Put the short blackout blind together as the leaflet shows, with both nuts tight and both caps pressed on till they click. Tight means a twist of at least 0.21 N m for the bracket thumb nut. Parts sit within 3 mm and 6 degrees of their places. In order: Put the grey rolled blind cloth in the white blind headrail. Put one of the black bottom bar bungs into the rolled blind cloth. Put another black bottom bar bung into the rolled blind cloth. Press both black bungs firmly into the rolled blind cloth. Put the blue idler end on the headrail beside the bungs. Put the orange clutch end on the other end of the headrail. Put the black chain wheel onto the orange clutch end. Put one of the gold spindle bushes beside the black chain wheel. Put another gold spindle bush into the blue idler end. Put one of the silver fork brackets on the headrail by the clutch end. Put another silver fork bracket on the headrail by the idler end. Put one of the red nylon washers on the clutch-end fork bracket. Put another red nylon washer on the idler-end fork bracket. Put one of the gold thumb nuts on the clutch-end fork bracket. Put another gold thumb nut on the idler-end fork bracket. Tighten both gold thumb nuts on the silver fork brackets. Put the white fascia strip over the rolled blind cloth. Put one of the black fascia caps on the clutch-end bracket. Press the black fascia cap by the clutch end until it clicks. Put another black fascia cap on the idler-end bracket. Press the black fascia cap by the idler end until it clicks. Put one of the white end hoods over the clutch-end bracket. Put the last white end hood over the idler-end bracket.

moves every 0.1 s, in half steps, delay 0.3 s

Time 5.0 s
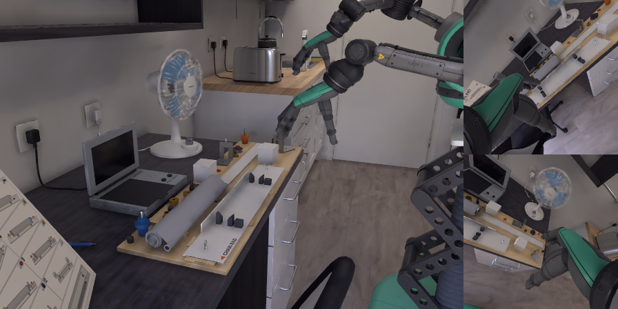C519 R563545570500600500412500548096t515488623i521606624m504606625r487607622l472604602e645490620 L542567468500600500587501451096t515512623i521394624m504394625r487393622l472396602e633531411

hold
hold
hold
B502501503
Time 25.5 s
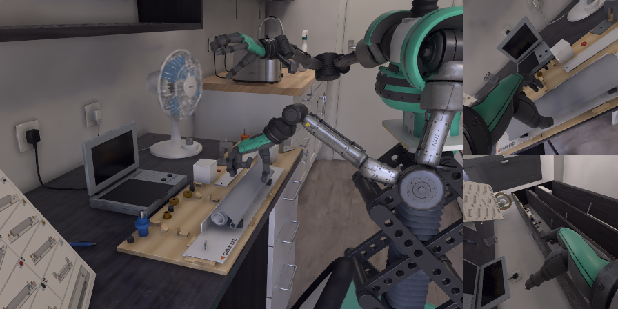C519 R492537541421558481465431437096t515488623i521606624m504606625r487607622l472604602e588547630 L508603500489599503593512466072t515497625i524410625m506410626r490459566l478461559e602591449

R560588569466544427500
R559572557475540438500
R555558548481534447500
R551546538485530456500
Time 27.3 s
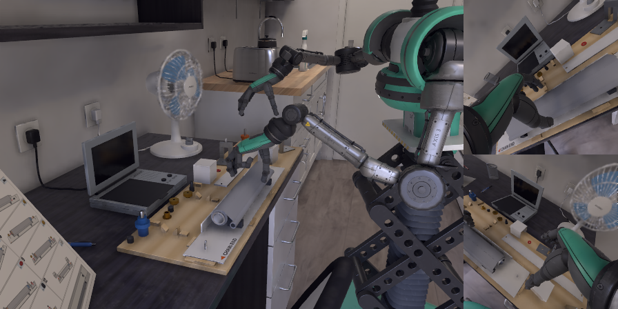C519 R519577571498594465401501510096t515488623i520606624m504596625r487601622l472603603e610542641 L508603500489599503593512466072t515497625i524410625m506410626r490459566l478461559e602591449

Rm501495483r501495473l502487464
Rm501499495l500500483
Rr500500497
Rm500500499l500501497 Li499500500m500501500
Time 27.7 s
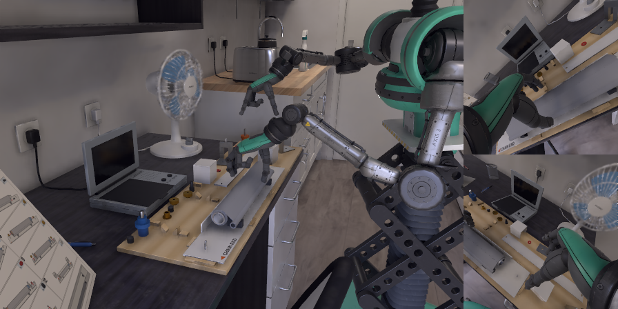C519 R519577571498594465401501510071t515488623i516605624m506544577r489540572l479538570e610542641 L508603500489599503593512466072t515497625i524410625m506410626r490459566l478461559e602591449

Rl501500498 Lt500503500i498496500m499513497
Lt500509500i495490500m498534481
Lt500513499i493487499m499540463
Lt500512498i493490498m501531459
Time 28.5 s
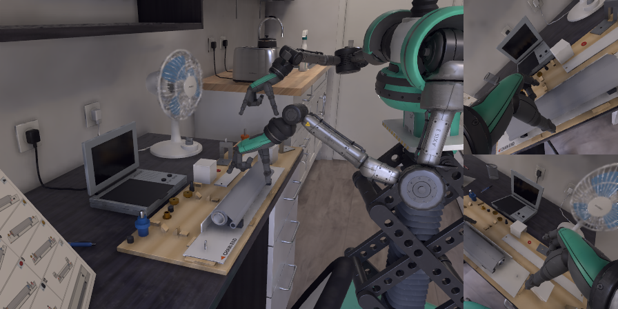C519 R519577571498594465401501510072t515488623i515606624m506544574r490540566l479539560e610542641 L508603500489599503593512466070t515510624i516396624m505455585r490459566l478461559e602591449

hold
hold
R506500509502500500500t500503501i500497501
R513500522504502499500t500509502i500492502
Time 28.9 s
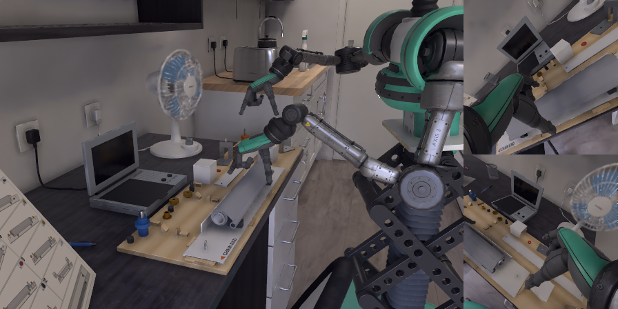C519 R519577571498594465401501510072t515488623i515606624m506544574r490540566l479539560e610542641 L508603500489599503593512466070t515512623i515399625m506457575r490459566l478461559e602591449

R520502539506504499500t500511501i500489501
R525504550508506498500t500511500i500487500
R526510556508506498500t500510500i500489500
R526514556508506498500t500511500i500488500
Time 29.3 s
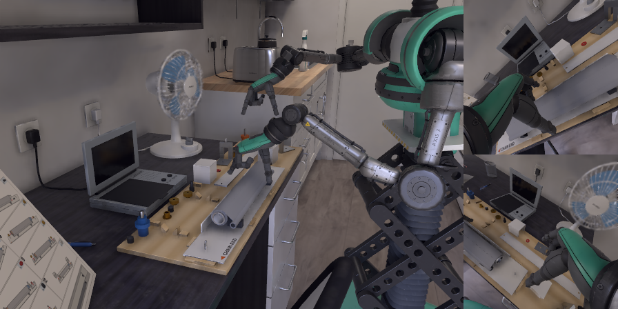C519 R521577574498594467401501511063t515493625i516600625m506544574r490540566l479539560e612541642 L508603500489599503593512466070t515512623i515399625m506456574r490459566l478461559e602591449

R524518556509506496500t500513500i500487500
R524520556509506496500t500511500i500488500
R522524555510504498500t500510500i500488500
R522526555510504498500t500509500i500488500
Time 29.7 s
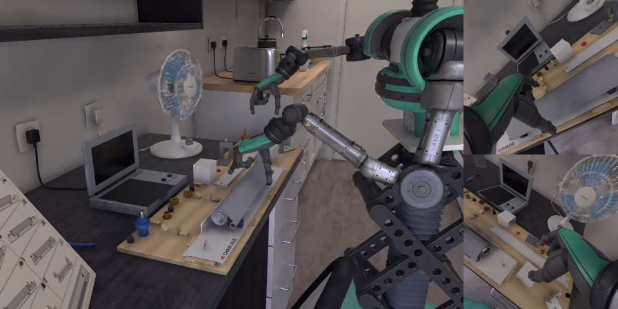C519 R526580586497596473401502516041t515507625i516584625m506544574r490540566l479539560e621531645 L508603500489599503593512466070t515512623i515399625m506456574r490459566l478461559e602591449

R522528555510506498500t500509500i500495500
R519528553508506498500t500510500i500495500
R519530553508506498500t501510498i501487497m500500499r500500499l500501499
R519530553510506498500t500501500i500498500m500500501
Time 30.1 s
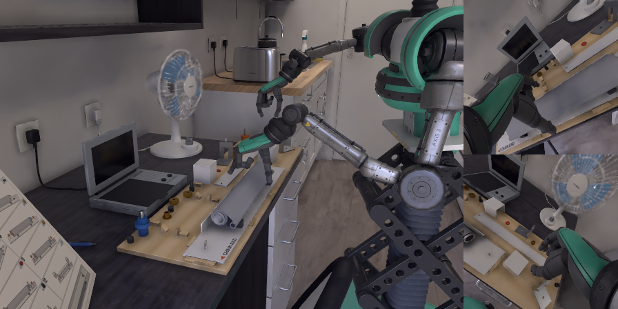C519 R530585598498598479402502519021t515520625i516569626m506543574r490540566l479539560e627521646 L508603500489599503593512466070t515512623i515399625m506456574r490459566l478461559e602591449

R519532551510506498500t500504499i500496499m500500501
R517534550510506498500t501519494i502485494m500500498r500501498l500500499
R517534550510506498500t499500500i499503500m500500499r500500501l500499501
R515536550510506498500
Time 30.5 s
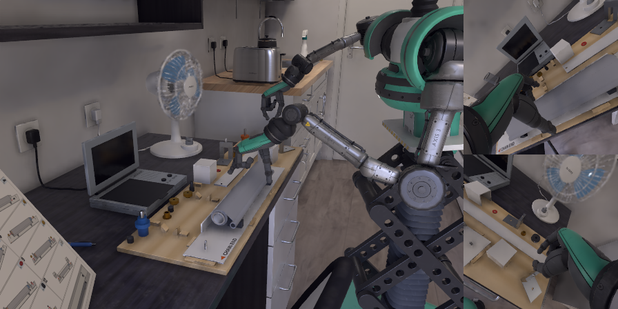C519 R534591609498599485403502524010t516528624i516562625m506543574r490540566l479540559e631514646 L508603500489599503593512466070t515512623i515399625m506456574r490459566l478461559e602591449

R514538548507506496500i498512504m500500501
R512538547508506498500m500500501
R511536543508506498500
R510534539508506498500
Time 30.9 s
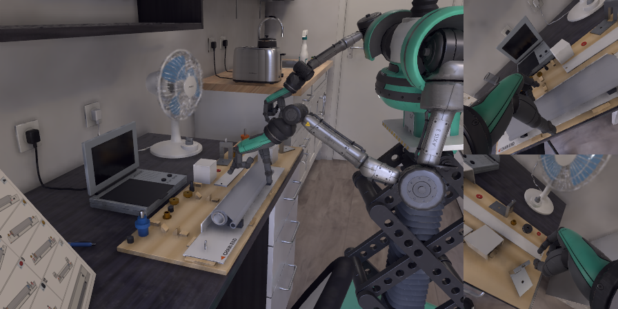C519 R537599620499600492404502528008t515530624i515563624m506543574r490540566l478539560e633512646 L508603500489599503593512466070t515512623i515399625m506456574r490459566l478461559e602591449

R507530533508504498500
R506528527506502499500
R504522520504502499500
R502514512
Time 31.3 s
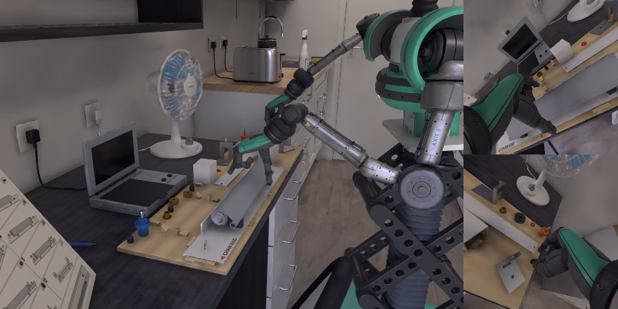C519 R540606628501600497405502532012t515528624i515565626m506543574r490540566l478539560e632513646 L508603500489599503593512466070t515512623i515399625m506456574r490459566l478461559e602591449

R499506506
hold
hold
hold
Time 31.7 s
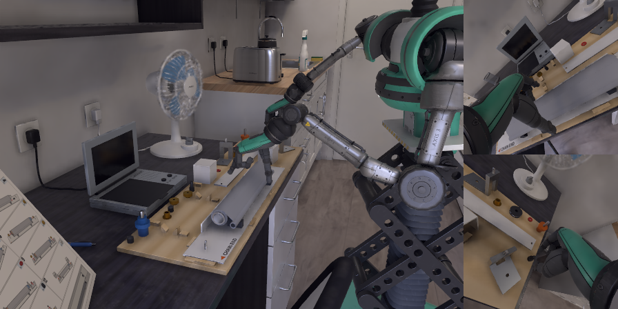C519 R540610632501600499406501533012t515528624i515565626m506543574r490540566l478539560e632515646 L508603500489599503593512466070t515512623i515399625m506456574r490459566l478461559e602591449

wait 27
R501508504
R499520506498502500500
R499532506
R499538504
R498532502
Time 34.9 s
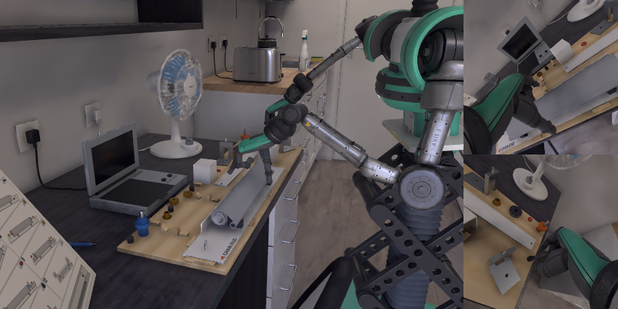C519 R540611633501600499406501533012t515528624i515565626m506543574r490540566l478539560e631515646 L508603500489599503593512466070t515512623i515398625m506456574r490459566l478461559e602591449

R498520500
hold
hold
hold
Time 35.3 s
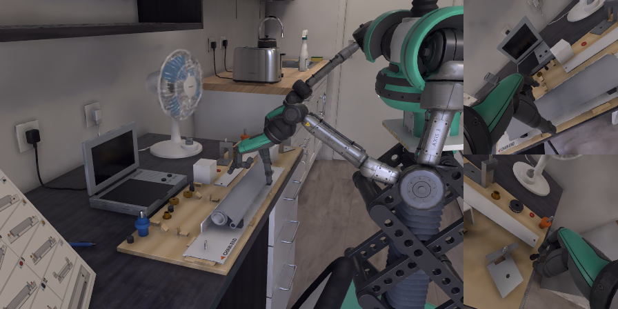C519 R540618634501600498406502534012t515528624i515565626m506543574r490540566l478539560e630520646 L508603500489599503593512466070t515512623i515398625m506456574r490459566l478461559e602591449

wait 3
Rt500501500i500497500 Lt500493501i500501500
Rt501505500i501494500 Lt500488502i500507501
Ri501494500 Lt500484501i500511500
Rt500504500i500494500 Lt500486500
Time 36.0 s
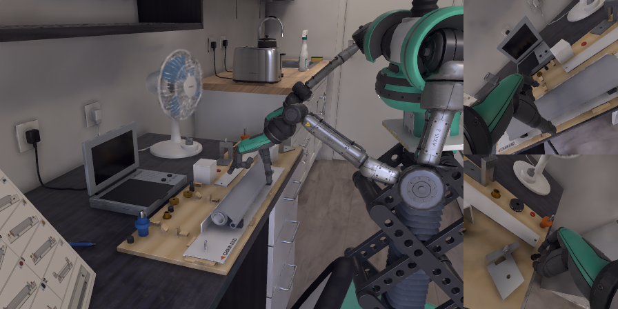C519 R540619634501600498406501534012t515528624i515565626m506543574r490540566l478539560e630521646 L508603500489599503593512466070t515512623i515398625m506456574r490459566l478461559e602591449

Rt500503500i501494500 Lt500489500
Rt500503500i501494500 Lt500489500i500505499
Rt500504500i501493499 Lt500487500i500511500
Rt500502500i500496499 Lt500489500i500512500
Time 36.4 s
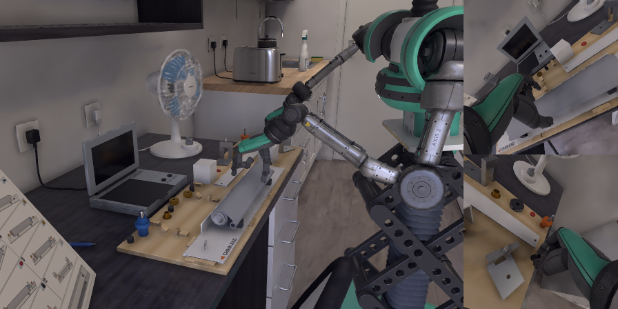C519 R540619634501600498406501534003t515533624i516558626m506543574r490540566l478539560e630521646 L508603500489599503593512466046t515494624i515411626m506456574r490459566l478461559e602591449

Rt501506498i501493497m500500498r500501498l501501498 Lt500491500i500512500
Rt501511496i502489495m500500497r500500497 Lt500493500i500512500
Rt501512496m500500497l501501497 Lt500499500i500504500
Rt501512496i502488496m500500497r500500497 Lt500502500
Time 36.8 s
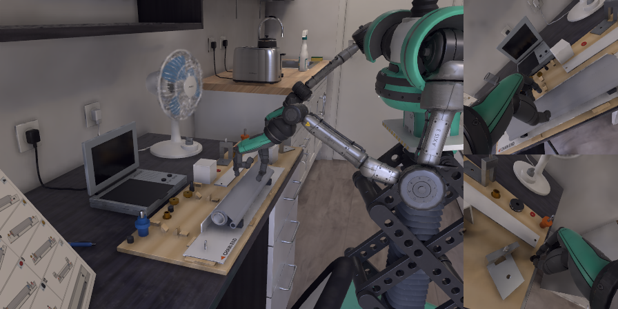C519 R540619634501600499406501534001t515533625i516555626m506543574r490540566l478539560e630521646 L508603500489599503593512466027t515481624i515422625m506456574r490459566l478461559e602591449

Rm500500497r500500497l501500498 Lt500501500i499501500
Rm500500497r500500497l500500498 Lt500495499i500506499
Rt501511497m500500497r500500497l500500498 Lt500499500i500501500
Lt500498500i500502500
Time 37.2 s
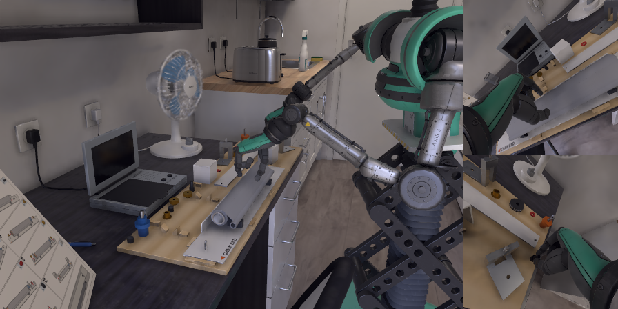C519 R540619634501600498406501534000t515535624i516555626m506544570r490540563l479540557e630521646 L508603500489599503593512466022t515479624i516428625m506457574r490459566l478461559e602591449

Rm500500497r500501497l500501498 Lt500496499i500505499m500500499r500500499l501500499
Lt500499500i500501500m501500500r500501501l501500500
Rm500500497r500501498l500501498 Lt500496499i500504499r500501500
R502490500 Lt500501500i500499500m500500501r500500501
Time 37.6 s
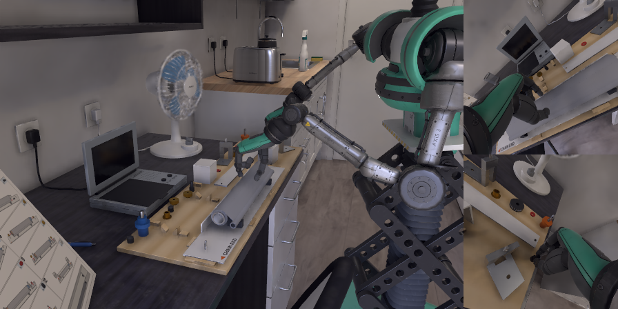C519 R540619634501600498406501534000t515534624i517554626m506544567r490540560l479540554e630521646 L508603500489599503593512466018t515476624i515430625m506457574r490459566l478461559e602591449

R500476500 Lt500497499i500504499m499500500r500500499
R493452495496500501500m500501499r500501499l500501498 Lt500502501i500498501m500500501r500499500
R485434489493500504500 Li499498501r500500501
R473428471483500508500 Lr500500501
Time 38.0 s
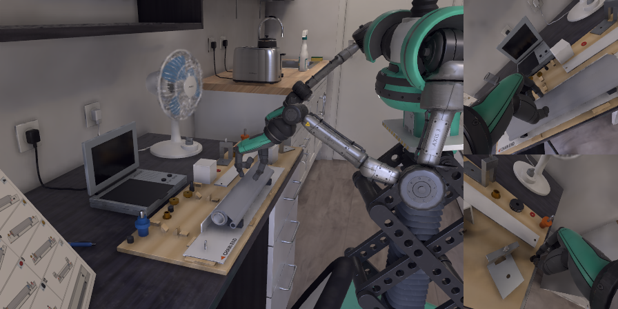C519 R540618634501600499406501534000t515534624i517554626m506544564r490541557l478541552e630520646 L508603500489599503593512466014t515473624i516433625m506457574r490460566l479461559e602591449

R465432448473500510500r499501499
R462442426468502511500 L503496504504500499500
R465454411466502511500 L506494509510500498500
R471466402466500513500 L509488514518500496500
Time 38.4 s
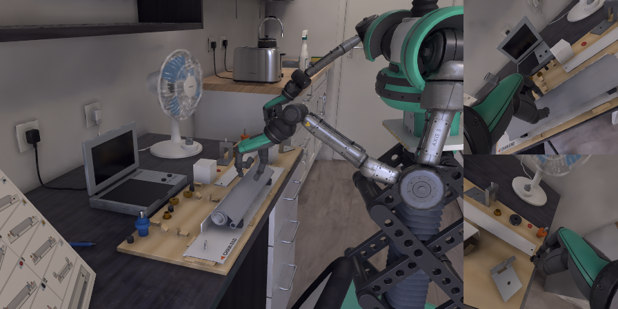C519 R536605629497599490406501534000t515534624i517554626m506545563r490542557l478542551e632514646 L508603500489599503593512466016t515475624i515432626m507457574r490460566l479461559e602591449

R476474397466500513500 L512484518524500497500
R479480392466500513500 L512482520528500496500e513502495
R481486392464500514500 L513482522528500496500e508498482
R485490389464500514500 L515482521528500496500e509498484
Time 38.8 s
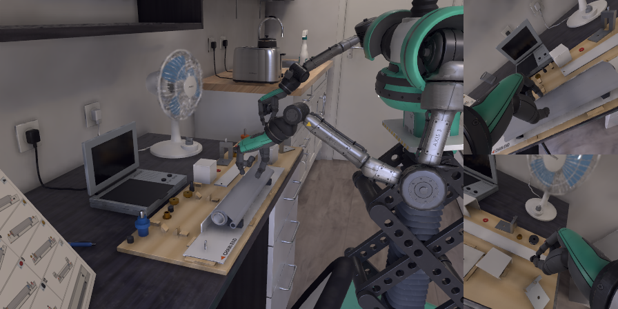C519 R529596610489594467406501534000t515534624i517554626m506545563r489542556l478542550e631516646 L510602503491599511594513467016t515475624i515432626m507457575r490460566l479461559e603591450

R487494388466500513500 L515482521528502496500
R489496388466500511500 L515484521528502496500
R491498389466500511500 L515484521528500496500
R491500389466500513500t502512497r500501500 L515484523530500496500
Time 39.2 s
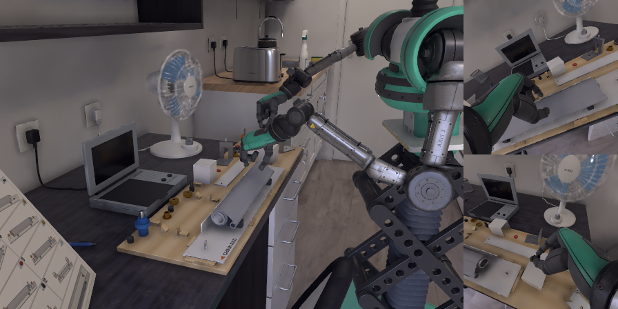C519 R525592586481581445406501534000t515534624i517554626m506545563r489542556l478542550e627524646 L513598508493595531594517470016t515475624i515432626m507457575r490460566l479461559e606591448

R493502389466502513500 L515482521530500496500e518500498
R491500389468502513500 L515482521528500496500e512496481
R493502389473500510500 L515484521528500496500e513498483
R493500397483500508500 L515486523528502496500e518500498
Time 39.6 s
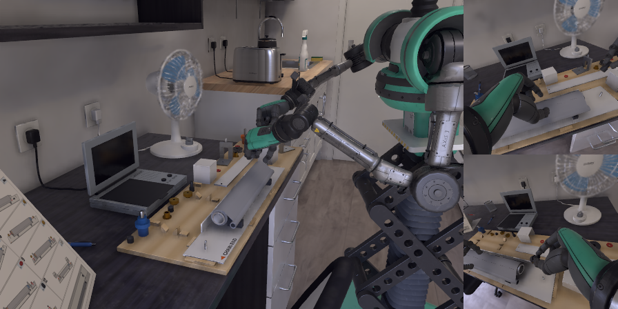C519 R523591562475564427406501534000t515534624i517555626m506545563r489543556l478542550e622539644 L516594513496587550594520473016t515475624i515432626m507457575r490460566l479461559e610592450

R495498407491500504500 L513486522528502496500
R496496431e475550458 L512486518524500497500
R498498453e480530472 L509492514518500496500
R499496478e489514486 L506494509510500498500
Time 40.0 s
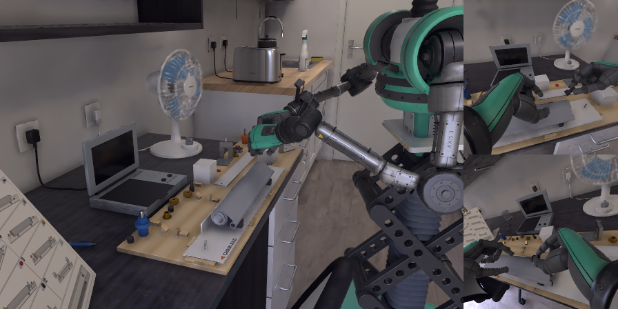C519 R521591540471550418406501534000t515535624i517555626m506545563r490543556l478542550e618561634 L519590518498575566595523476016t515475624i515432626m507457575r490460566l479461559e613592447

R500498492e497506495
Re498500500
hold
hold
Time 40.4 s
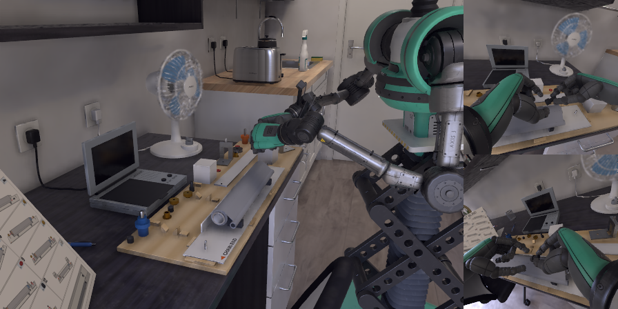C519 R521590531471549418406501534000t515535624i517555626m506545563r490543556l478542550e615568627 L521588521500568573595523479016t515475624i515432626m507457575r490460566l479461559e616592449

L499504506e497498495
L499508513498500502500e492498491
L497512517496500503500e492498491
L500514518e492498493
L499510516e495498497
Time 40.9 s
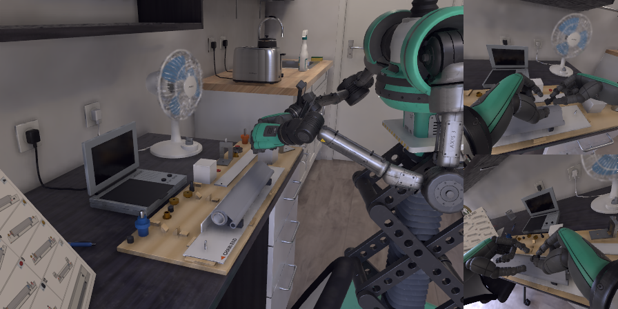C519 R521590531471549418406501534000t515535624i517555626m506545563r490543556l478542550e614568627 L521589522500568573595523479016t515475624i515432626m507457575r490460566l479461559e616592449

L500508510
hold
hold
L500500500
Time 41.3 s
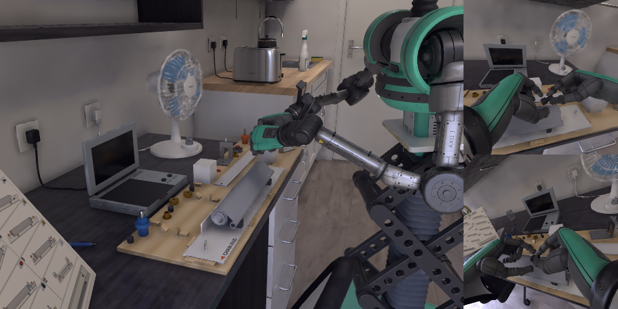C519 R521590532471549418406501534000t515535624i517555626m506545563r490543556l478542550e614568627 L520591525499569572595524478016t515475624i515432626m507457575r490460566l479461559e615592447

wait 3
Lt500494500i500506500
hold
Lt500494500i501507500
Lt500495500i501507500
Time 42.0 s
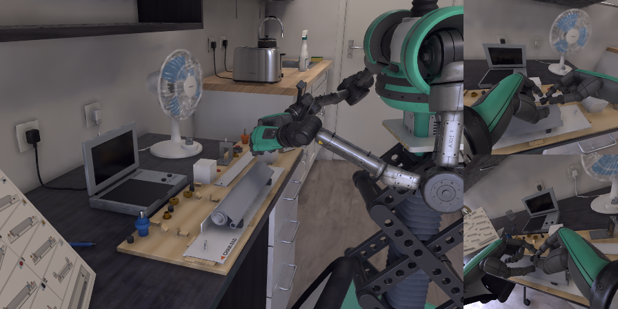C519 R521590531471549418406501534000t515535624i517555626m506545563r490543556l478542550e614568627 L520592526499569572595524479016t515475625i515432626m507457575r490460566l479461559e615592448

Lt500495500i501506500
Lt500495500i500501499
Lt500496499i501507498m500500499r500500499
Lt501489496i502515495m500500497r500500497l500500498
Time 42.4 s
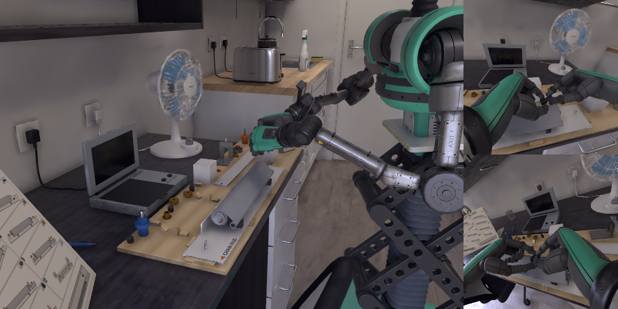C519 R521590531471549418406501534000t515535624i517555626m506545563r490543556l478542550e614568627 L520592526499569572595524479005t515468625i515439626m507457575r490460566l479461559e615592448

Rt503512496i502489496 Lt502483493i504522492
Lt502481492i504522491m500500497r500500497l500500497
Lt502481493i504522491m500500497r500500497
Lm500500497r500500497l501500498
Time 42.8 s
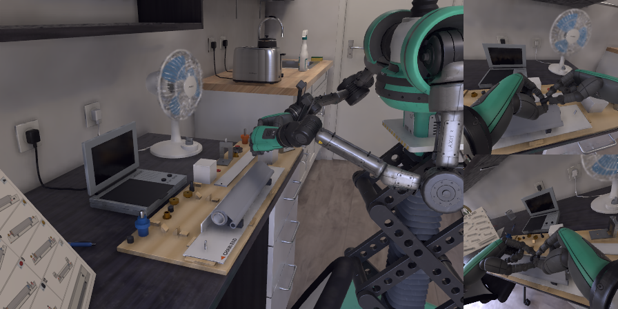C519 R521590531471549418406501534000t515534624i517555626m506545563r490543556l478542550e614568627 L520592526499569572595524479003t515466624i516440626m507457573r490460565l479461558e615592448

Lm500500497r500500497l501499498
Ri500492497 Li497523491m500500497r500500497l500499498
Ri500494498
Rt501508498i500497499 Lt503483494i495523490m500500497r500499497l500500498
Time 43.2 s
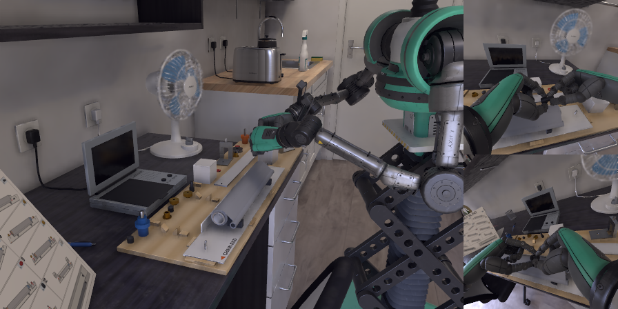C519 R522590532471549418406501534002t516532625i518552625m506545563r490543556l478542550e615568627 L520592525499569572595524479001t516465624i524441626m507457569r490460561l479461556e615592448

Rt500501500i501500500
Rt500499500i501501500 Lm500500497l500499498
Rt500497500i501500499 Lt504480493i504521492m500499498r499499499
Rt500497500i500501500
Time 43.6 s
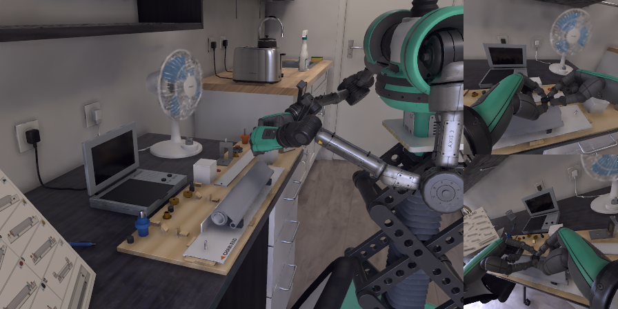C519 R521590532471549418406501534002t516532625i516553625m506545563r490543556l478542550e615568627 L520592526499569572595524479002t516465624i517441626m507457566r490459558l479460553e615592448

Rt500497500i500502500
Rt500493500i499511500m500500502r500498503l501498503 Li503521491m500499499r500499499l500499499
Rt499497500i498511500m500499507r500499503l500499503
Rt499500499m500500505r500498506l501498506
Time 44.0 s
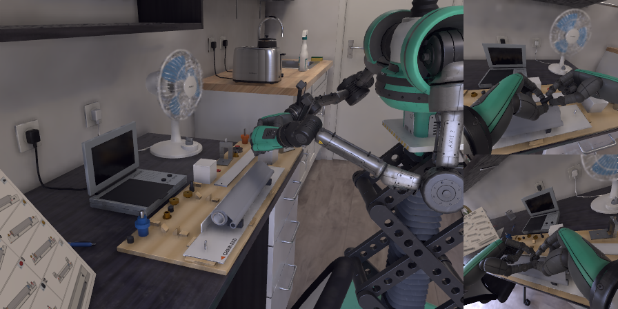C519 R521590531471549418406501534006t516529625i517555625m506545563r490543556l478542550e614568627 L520592526499569572595524479003t517466624i517441626m507456563r490458557l478459552e615592448

Rm500500503r500500504l500499503
Ri499501500m500500502r500500503l501498503
Rt500501500m500500502r500500502l501499503
R501496504m500500502r500500502 Lt505480493i499522491r500499500
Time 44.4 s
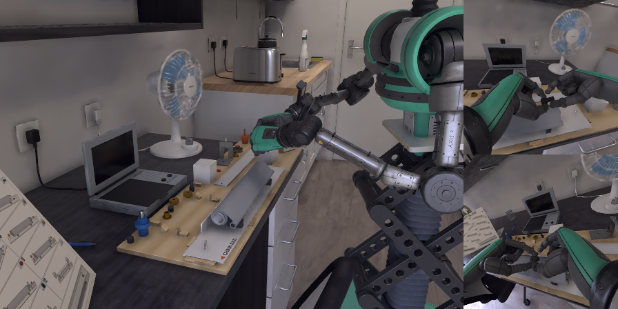C519 R521590531471549418406501534014t515526625i516566625m507544569r490541561l478540555e614568627 L520592526499569572595524479003t516466624i521442626m507455562r490458556l478458551e615592448

R504492511m500500502r500500502
R509486523502500500500m500500502r500500502l500500501 L499502494t506480493i501521491
R513482532504500499500m500500502 L495504487498500500500t503480493i504520492
R518486535509500496500m500500502r500499501 L483510467496500501500
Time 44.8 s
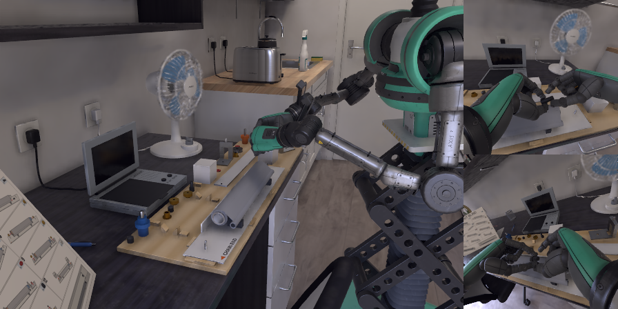C519 R521590532471549418406501534013t515527624i515566625m507544571r490541564l479538558e614568627 L520592526499569572595524479003t517466624i516441626m507455562r490457556l478458551e615592448

R523498532519500492500 L470514443492500502500i498522490
R526512525529500490500m499500502 L460516418489500504500
R528526515534498489500 L459514404485500505500
R528536508534498487500m500500501 L462512396483500506500t505480492i493522489
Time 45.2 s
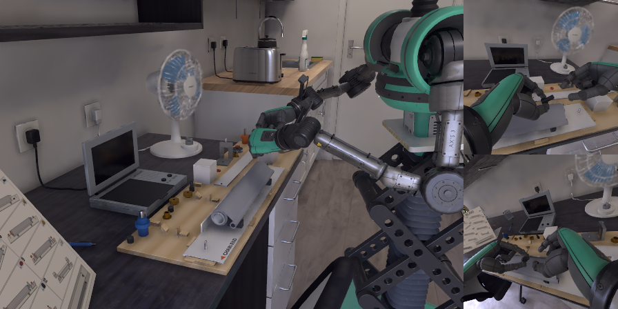C519 R524587539472553420406502534013t515527624i515566625m507544573r490541566l478538559e617562633 L518593521499570571595524478003t518466624i520442626m507455562r490457556l478458551e614592446

R524540505534498487500 L466510395483500506500t509480492
R519544502534500487500 L468508394483500506500
R516546499534500487500e471522480 L469508394483500506500t510480493i498521491
R514548497534500487500e466524474 L471510392483500506500i500519491
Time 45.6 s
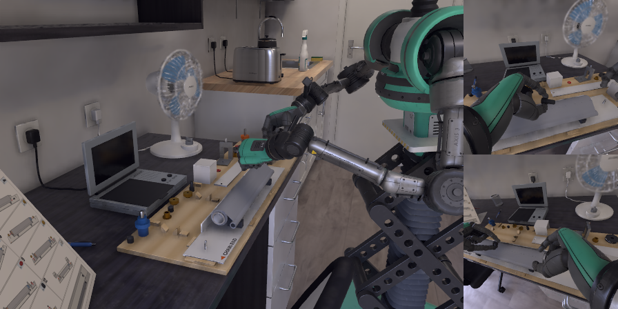C519 R530594542478572435406502534013t515527624i515566625m506544574r490540566l478538559e616558635 L510597501496578563594525475002t514466624i524443626m507455562r490457556l478458551e610588435

R509548496536498488500 L473512391483500506500
R507548496534498489500 L473514393483500506500t502478492i498521490
R505548495534500487500 L473516393483500506500e495480475
R505544493528500488500 L476522397483500506500i499520491
